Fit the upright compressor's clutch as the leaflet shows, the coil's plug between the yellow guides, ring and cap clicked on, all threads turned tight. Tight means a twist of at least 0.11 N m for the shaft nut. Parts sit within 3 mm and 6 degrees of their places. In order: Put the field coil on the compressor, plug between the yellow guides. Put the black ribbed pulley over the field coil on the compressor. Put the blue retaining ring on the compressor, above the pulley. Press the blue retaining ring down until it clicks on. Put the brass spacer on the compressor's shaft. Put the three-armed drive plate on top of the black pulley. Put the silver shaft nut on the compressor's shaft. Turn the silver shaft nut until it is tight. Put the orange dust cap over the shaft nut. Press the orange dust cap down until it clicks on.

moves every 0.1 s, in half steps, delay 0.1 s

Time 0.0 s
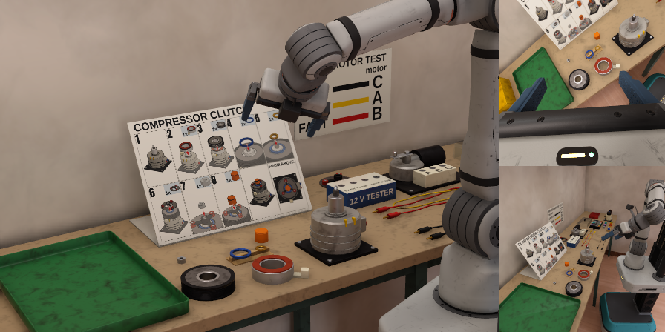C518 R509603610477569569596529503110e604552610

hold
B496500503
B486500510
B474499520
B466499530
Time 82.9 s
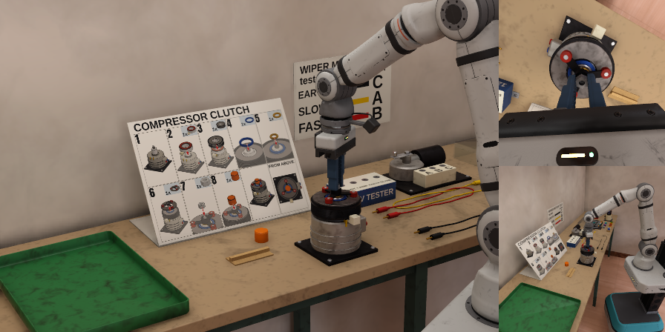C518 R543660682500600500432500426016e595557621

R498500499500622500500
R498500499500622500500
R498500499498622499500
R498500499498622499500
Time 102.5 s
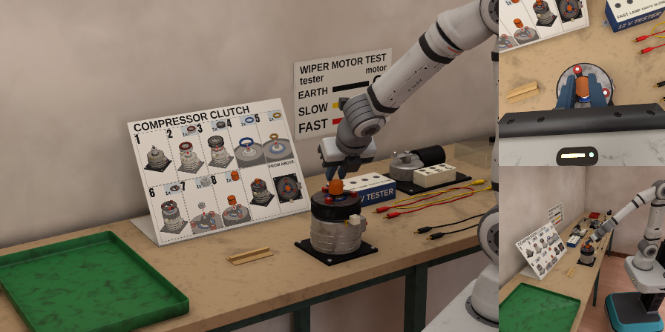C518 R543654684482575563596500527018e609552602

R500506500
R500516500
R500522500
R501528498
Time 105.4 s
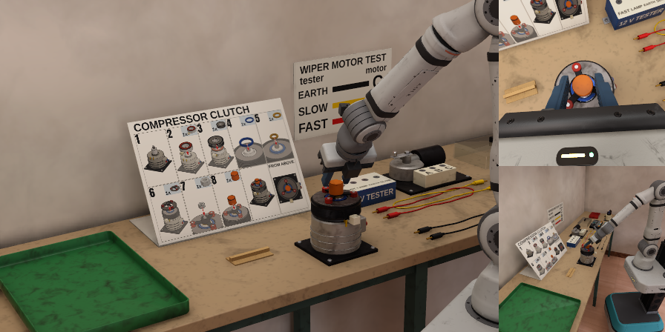C518 R543658684482575563596500527038e607552604

hold
hold
hold
R500500500500500500482
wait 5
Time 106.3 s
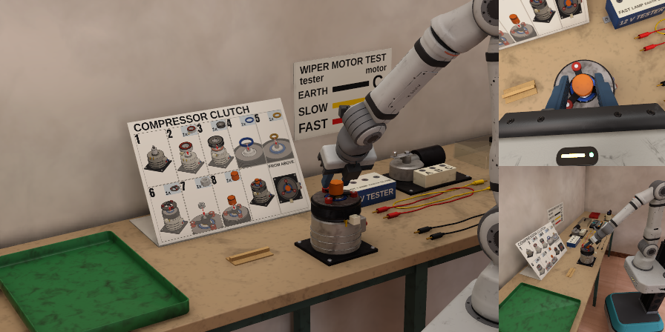C518 R543658684482575563596500527034e607552604

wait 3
R498498499
hold
hold
R498496499
hold
hold
R498496499500500500529
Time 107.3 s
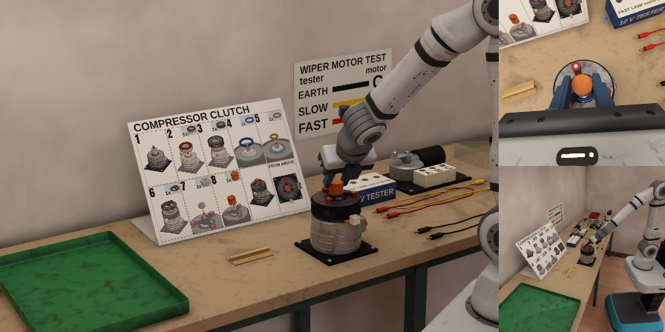C518 R543658684482576563596500527031e607552604

hold
R500498500
hold
hold
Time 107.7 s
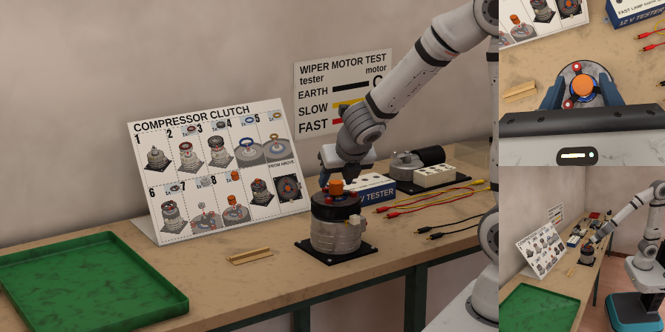C518 R543658684482576563596500527060e607552604

hold
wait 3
R501492496
R502482491
R507468482
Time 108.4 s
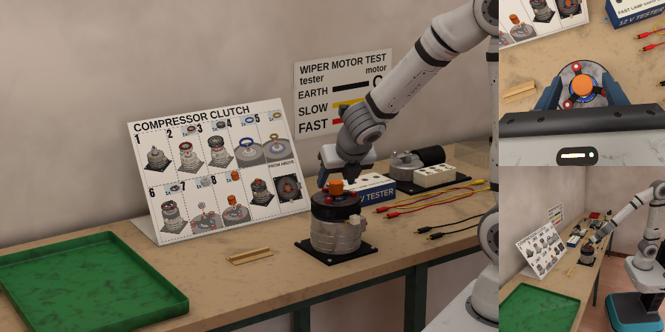C518 R543657683482576563596500527060e608552603

R512456476
R520444467
R526440462
R532442459
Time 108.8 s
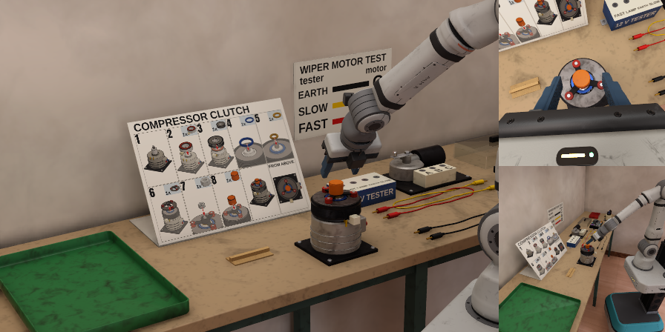C518 R547646677482575563596500527060e620552594

R532452462
R527466470
R518478481
R508490491
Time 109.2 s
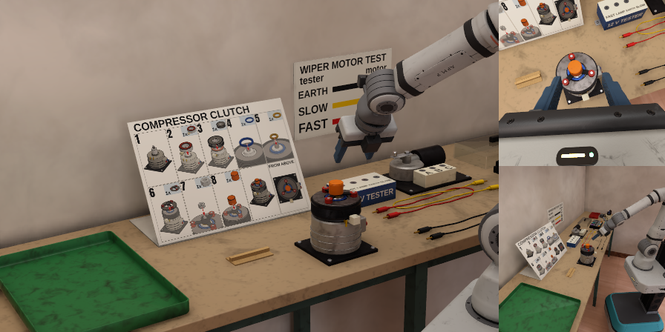C518 R552638671482575563596500527060e631553587

hold
hold
hold
hold
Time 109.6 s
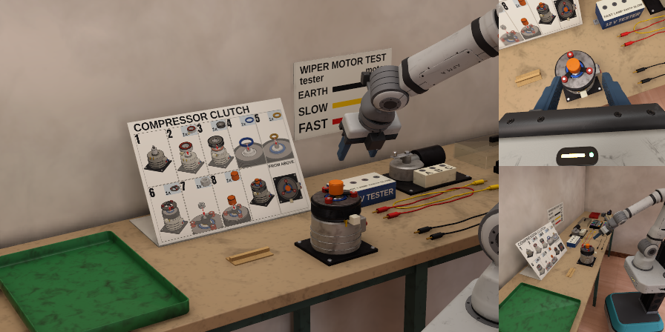C518 R553638670482576563596500527060e632553586

hold
hold
hold
hold
